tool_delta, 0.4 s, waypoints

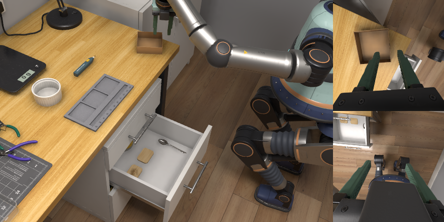R 263 618 1172, 0 100 0, 45 0 89, 80. L 37 798 1116, -1 98 21, 100 1 3, 40. Camera 1309, 5 74 67, 100 -7 0

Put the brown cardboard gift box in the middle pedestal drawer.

R500500500 L499504561500501500491
